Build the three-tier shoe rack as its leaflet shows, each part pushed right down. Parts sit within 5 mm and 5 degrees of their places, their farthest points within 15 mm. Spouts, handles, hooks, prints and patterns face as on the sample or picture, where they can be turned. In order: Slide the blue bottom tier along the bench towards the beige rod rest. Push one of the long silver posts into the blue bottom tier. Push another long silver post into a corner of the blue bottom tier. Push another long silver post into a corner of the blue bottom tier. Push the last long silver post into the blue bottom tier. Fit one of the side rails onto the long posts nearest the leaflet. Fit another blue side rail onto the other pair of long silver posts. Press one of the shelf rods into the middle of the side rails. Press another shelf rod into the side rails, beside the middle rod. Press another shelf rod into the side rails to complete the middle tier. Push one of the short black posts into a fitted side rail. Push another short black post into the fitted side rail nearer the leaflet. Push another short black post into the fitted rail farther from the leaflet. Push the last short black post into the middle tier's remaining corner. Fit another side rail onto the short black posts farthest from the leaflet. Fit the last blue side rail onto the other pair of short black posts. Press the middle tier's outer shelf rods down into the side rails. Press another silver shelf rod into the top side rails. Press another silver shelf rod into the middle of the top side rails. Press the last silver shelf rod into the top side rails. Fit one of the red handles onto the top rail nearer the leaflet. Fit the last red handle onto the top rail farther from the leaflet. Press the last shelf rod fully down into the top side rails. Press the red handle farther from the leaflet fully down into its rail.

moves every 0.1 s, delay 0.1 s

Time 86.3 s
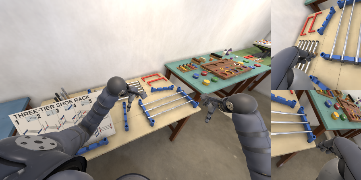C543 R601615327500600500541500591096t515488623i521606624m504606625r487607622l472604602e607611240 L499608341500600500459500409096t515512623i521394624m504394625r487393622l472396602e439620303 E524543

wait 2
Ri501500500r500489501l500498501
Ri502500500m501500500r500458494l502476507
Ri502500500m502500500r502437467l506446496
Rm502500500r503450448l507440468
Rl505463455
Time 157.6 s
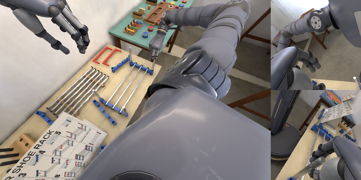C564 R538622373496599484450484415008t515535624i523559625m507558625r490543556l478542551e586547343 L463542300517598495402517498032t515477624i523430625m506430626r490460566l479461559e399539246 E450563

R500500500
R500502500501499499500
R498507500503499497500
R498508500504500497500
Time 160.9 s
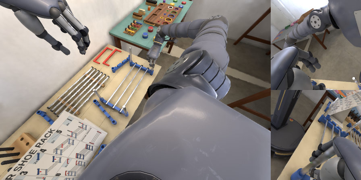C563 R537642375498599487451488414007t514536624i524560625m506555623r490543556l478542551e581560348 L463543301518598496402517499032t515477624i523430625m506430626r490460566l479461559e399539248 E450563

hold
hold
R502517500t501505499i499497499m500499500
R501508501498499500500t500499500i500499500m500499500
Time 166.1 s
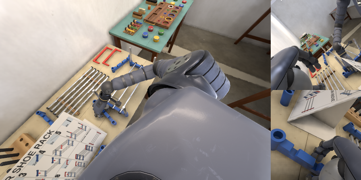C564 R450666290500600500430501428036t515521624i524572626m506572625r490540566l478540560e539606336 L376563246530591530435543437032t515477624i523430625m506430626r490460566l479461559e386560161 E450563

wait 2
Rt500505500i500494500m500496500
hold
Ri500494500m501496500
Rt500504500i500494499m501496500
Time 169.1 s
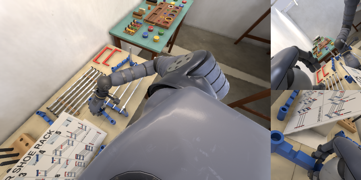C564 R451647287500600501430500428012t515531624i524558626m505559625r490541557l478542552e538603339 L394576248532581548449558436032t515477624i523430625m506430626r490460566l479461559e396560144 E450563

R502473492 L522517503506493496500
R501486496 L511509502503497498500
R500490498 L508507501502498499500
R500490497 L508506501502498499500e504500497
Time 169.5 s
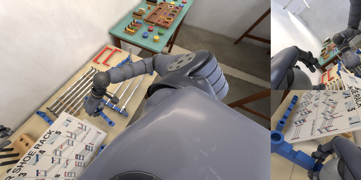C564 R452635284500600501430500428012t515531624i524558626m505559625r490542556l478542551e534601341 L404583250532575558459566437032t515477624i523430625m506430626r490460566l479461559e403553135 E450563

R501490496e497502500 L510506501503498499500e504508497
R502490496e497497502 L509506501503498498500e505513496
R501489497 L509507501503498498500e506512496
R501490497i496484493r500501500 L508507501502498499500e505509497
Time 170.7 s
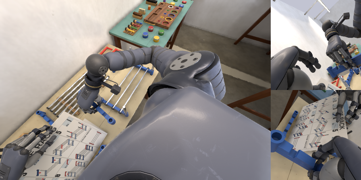C564 R460610287500600501439501421012t515531624i523558626m505558625r490543556l478542551e533590350 L429601254526555580482584448032t515477624i523430625m506430626r490460566l479461559e433591130 E450563

R520501538499486500500 L523516505505495497500
R512512525500492499500 L510508501502498498500
R506517512 L501503499
R502511504
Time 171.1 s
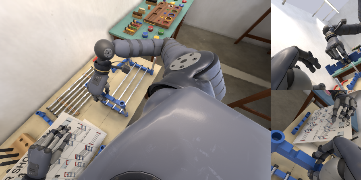C564 R465612298500600500450500413012t515531624i523558626m505558625r490543556l478542551e543585351 L435605255523550583487586451032t515477624i523430625m506430626r490460566l479461559e443597130 E450563

hold
R500500501
hold
R499501500
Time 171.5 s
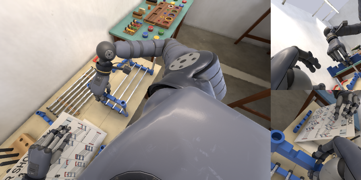C564 R466614298500600500450500413012t515531624i523558626m505558625r490543556l478542551e545586351 L435605255523550583487586451032t515477624i523430625m506430626r490460566l479461559e443597130 E450563

R498503498499500500500
R498504498498501500500
hold
hold
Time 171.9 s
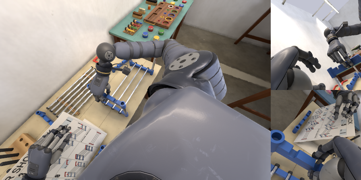C564 R465616298500600499449499414012t515531624i523558626m505558625r490543556l478542551e545586350 L435605255523550583487586451032t515477624i523430625m506430626r490460566l479461559e443597130 E450563

R500501499
R500502499
R500502499
hold
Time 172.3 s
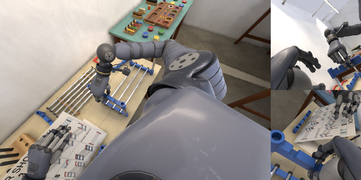C564 R465616298500600499449499414012t515531624i523558626m505558625r490543556l478542551e545587350 L435605255523550583487586451032t515477624i523430625m506430626r490460566l479461559e443597130 E450563

R500502500
R500503500
R500504500
R500504500
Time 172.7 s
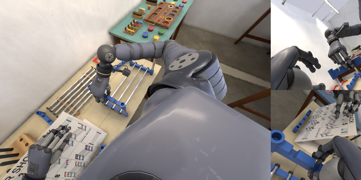C564 R465617298500600499449499414012t515531624i523558626m505558625r490543556l478542551e545587350 L435605255523550583487586451032t515477624i523430625m506430626r490460566l479461559e443597130 E450563

hold
R500501500
hold
hold
R500503500499500500500
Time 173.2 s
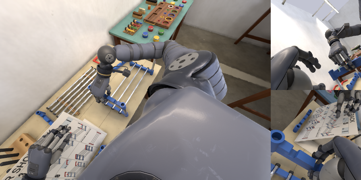C564 R465618298500600499449499414012t515531624i523558625m505558625r490543556l478542551e546587350 L435605255523550583487586451032t515477624i523430625m506430626r490460566l479461559e443597130 E450563

R500506500
R500508500499500500500
R500509500
R500511500
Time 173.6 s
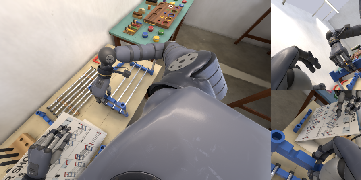C564 R465621298500600497449498414012t515531624i523558625m505558625r490543556l478542551e546588349 L435605255523550583487586451032t515477624i523430625m506430626r490460566l479461559e443597130 E450563

R500511501
R501508501
hold
hold
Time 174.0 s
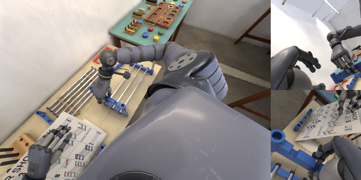C564 R465623298499600497449497414012t515531624i523558625m505558625r490543556l478542551e547589349 L435605255523550583486586451032t515477624i523430625m506430626r490460566l479461559e443597130 E450563

R500506501t502521493i498487495m501491496
R500503500t500507498i499496499m500497499
R500502500t500499500i500501500m499501500
R500500500t500498500i500502500m499502500 L498497501
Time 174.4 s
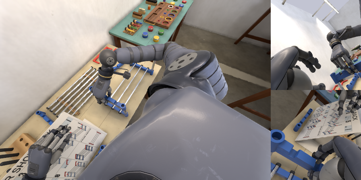C564 R465623298500600497449498414014t514530624i523558626m506559625r490543556l478542551e547589349 L435605255523550583487586451032t515477624i523430625m506430626r490460566l479461559e443597130 E450563

R500488501t500497500i500503500m500503500 L492486500497503502500
R501475501t500497500i500504500m500504500 L484473498494506504500
R502468504499501501500t500492500i500512500m500511500r500499502l500499504 L471464497491509506500e445463500
R503468507499503501500t501494500m501510500r500498506l500499503 L462462496489511506500e443460506
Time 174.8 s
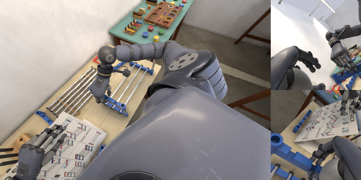C564 R465617298500600497449498414020t514527624i523561626m505562625r490543556l478542551e546587350 L431599254525555580482584448032t515477624i523430625m506430626r490460566l479461559e434592129 E450563

R507468511498505502500r500499504l501498506 L460470496488512507500e452468512
R510468515497506504500i501502500l501499503 L461481497488511507500e460475516
R512468518496508504500r500500502l500500503 L461487497489511507500e466485520
R513465519496509504500l500500502 L457491495489510506500e472503528
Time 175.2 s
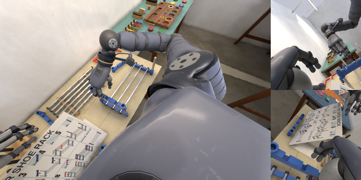C564 R468601303495600494443492418036t515521624i524572626m506572625r490541561l478540556e555577353 L413586252532572562462569439032t515477624i523430625m506430626r490460566l479461559e409576136 E450563

R514462521496509505500r500500502 L452495495489510506500e476519536
R515459523495510506500r500500502 L449499495489511507500e473517543
R516454526494511506500r500500502l501500501 L446499495488512508500e469505547
R518452527494512506500r500500502 L451499495488511507500e471494542
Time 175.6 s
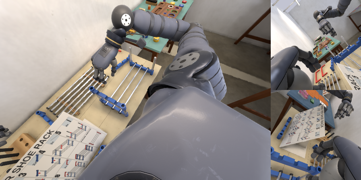C564 R475584313485598489432482429036t515521624i524572626m506572625r490541564l478540558e572563351 L392585249533584543446554436032t515477624i523430625m506430626r490460566l479461559e397581154 E450563

R518451527494512506500 L461499496491508506500e477488532
R518451526494512506500r500499501l500500501 L476499497495505504500e486491520
R518450526495512506500r500499501 L490499498498502502500
R518451526495512506500
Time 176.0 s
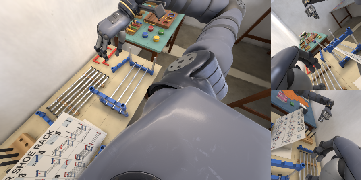C564 R482562324474595484423470444036t515521624i524572626m506572625r490541566l479539559e590537339 L377585247531590530436543437032t515477624i523430625m506430626r490460566l479461559e391578163 E450563

R517453526495512506500e521479475 L500500500500500501500
R515461523495510505500e513501487
R511470518496507504500e507508495
R506482511497504503500e503505498
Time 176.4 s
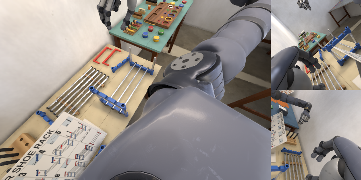C564 R488545333464592483418460458036t515521624i524572626m506572625r490540566l479539560e596532332 L377585247530590530435543437032t515477624i523430625m506430626r490460566l479461559e391578164 E450563

R502493503499502501500e501502499
hold
hold
hold
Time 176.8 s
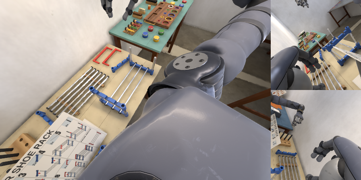C564 R489540336461590483418457462036t515521624i524572626m506572625r490540566l479539560e597534332 L377585247530591530435542437032t515477624i523430625m506430626r490460566l479461559e391578164 E450563

B500500502
B500500507
R500500500 B500500516
L500500499 B500500524
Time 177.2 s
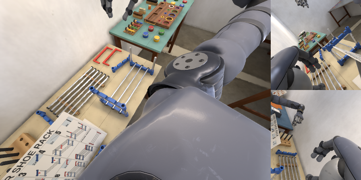C564 R489540336461590483418457462036t515521624i524572626m506572625r490540566l479539560e596534331 L377585247530591530435542437032t515477624i523430625m506430626r490460566l479461559e391578163 E450563

B500500531
L500500499 B500500537
R499500500 B500500544
L500500499 B500500551
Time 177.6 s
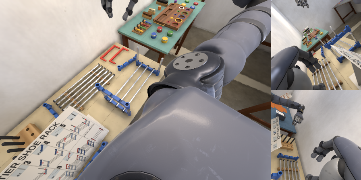C564 R489540336461590483418457462036t515521624i524572626m506572625r490540566l479539560e597534331 L377585247530591530435542437032t515477624i523430625m506430626r490460566l479461559e391578163 E450563

B500500557
B500500562
B500500566
R500500499 L500500499 B500500571
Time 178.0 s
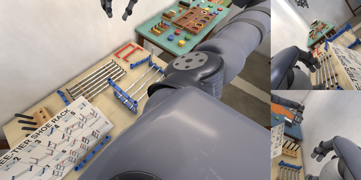C564 R489540336461590483418457462036t515521624i524572626m506572625r490540566l479539560e594534334 L377585247530591530435542437032t515477624i523430625m506430626r490460566l479461559e393578160 E450563

B500500575
B500500578
B500500580
B500500582
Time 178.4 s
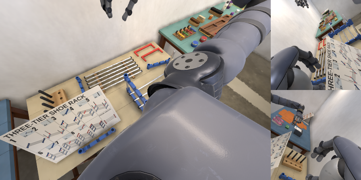C564 R489540336461590483418457462036t515521624i524572626m506572625r490540566l479539560e596534332 L377585247530591530435542437032t515477624i523430625m506430626r490460566l479461559e391578163 E450563

B500500583
B500500584
B500500583
B500500582
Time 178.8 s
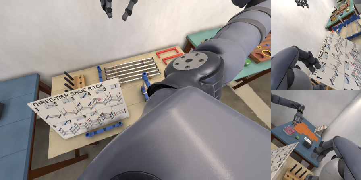C564 R489540336461590483418457462036t515521624i524572626m506572625r490540566l479539560e596534332 L377585247530591530435543437032t515477624i523430625m506430626r490460566l479461559e391578163 E450563

B500500580
B500500578
B500500575
B500500571
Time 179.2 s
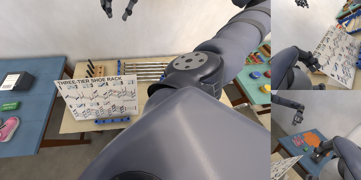C564 R489540336461590483418457462036t515521624i524572626m506572625r490540566l479539560e596534332 L377585247530591530435543437032t515477624i523430625m506430626r490460566l479461559e391578163 E450563

B500500566
B500500561
B500500555
B500500549
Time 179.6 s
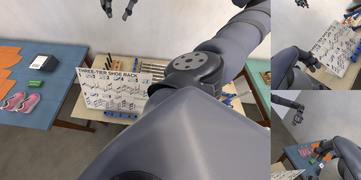C564 R489540336461590483418457462036t515521624i524572626m506572625r490540566l479539560e594534334 L377585247530590530435543437032t515477624i523430625m506430626r490460566l479461559e392578161 E450563

B500500543
L501499501 B500500537
B500500529
R501500500 L500500501 B500500522
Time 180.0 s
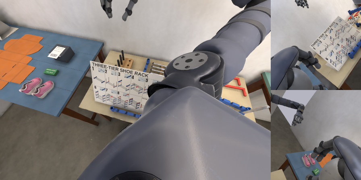C564 R489540336461590483418457462036t515521624i524572626m506572625r490540566l479539560e596534332 L377585247530590530435543437032t515477624i523430625m506430626r490460566l479461559e391578163 E450563

L500500501 B500500514
R502500501 B500500507
B495500502
B483500500
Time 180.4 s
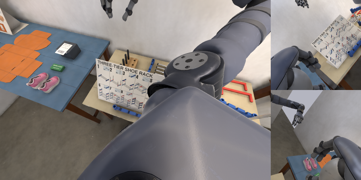C564 R489540336461590483418457462036t515521624i524572626m506572625r490540566l479539560e597534332 L377585247530590530435543437032t515477624i523430625m506430626r490460566l479461559e391578163 E450563

R501499498 L502499499 B468500499
B455500499
B446500499
B442500499
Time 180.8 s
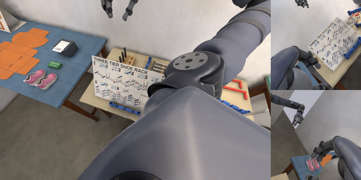C564 R489540336461591482418458462036t515521624i524572626m506572625r490540566l479539560e597534331 L377585247530591530435543437032t515477624i523430625m506430626r490460566l479461559e392578163 E450563

L500500500 B444500499
B450500499
B460500500
B473500500
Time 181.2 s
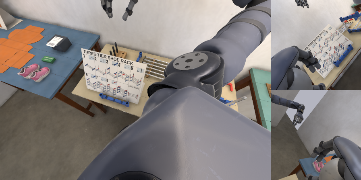C564 R489540336461590483418457462036t515521624i524572626m506572625r490540566l479539560e596534332 L377585247530591530435542437032t515477624i523430625m506430626r490460566l479461559e390578164 E450563

B488500500
B498500497
B501500492
B501500486
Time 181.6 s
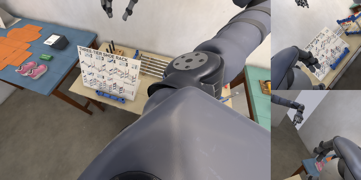C564 R489540336461590483418457462036t515521624i524572626m506572625r490540566l479539560e597534331 L377585247530591530435542437032t515477624i523430625m506430626r490460566l479461559e391578164 E450563

B500500480
R504499499 B500500474
L501499501 B500500468
B500500463
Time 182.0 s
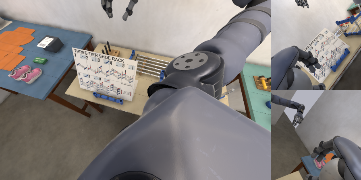C564 R489540336461590483418457462036t515521624i524572626m506572625r490540566l479539560e596534332 L377585247530591530435543437032t515477624i523430625m506430626r490460566l479461559e391578164 E450563

B500500458
B500500453
R502499499 B500500448
B500500443
